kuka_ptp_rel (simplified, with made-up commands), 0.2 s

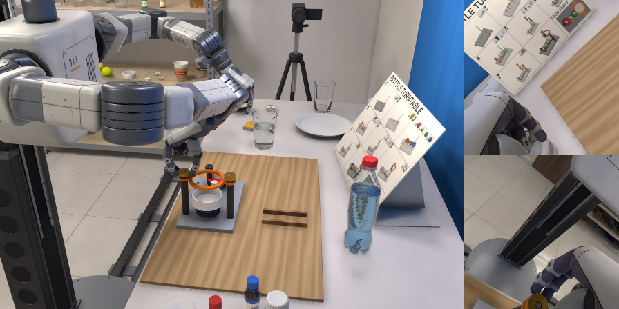R joints 96 26 -105 101 130 -87 -107, 382 -71 145, 0 0 -100, -100 7 0, 24, tips 15 26 124, 24 65 126, 6 65 126, -10 41 66, -21 39 59. L joints 58 81 -63 129 58 -61 46, 470 308 152, 0 0 -100, -99 14 0, 14, tips 15 -26 124, 15 -68 126, 6 -43 74, -9 -40 66, -21 -39 59. Torso joints 642. Camera 632 -1004 689, -13 88 -46, 99 14 0

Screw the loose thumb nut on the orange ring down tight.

R: PTP_REL {A1 -0.23, A2 1.70, A3 0.19, A4 0.67, A5 0.43, A6 2.55, A7 3.90}
R: GRIP(22.9)
R: SET_index({index_x 0.2, index_y -3.2, index_z 0.0})
R: SET_middle({middle_x 0.0, middle_y 2.6, middle_z -0.6})
L: PTP_REL {A1 0.02, A2 -0.14, A3 -0.01, A4 -0.10, A5 -0.01, A6 -0.09, A7 -0.02}
L: GRIP(14.4)
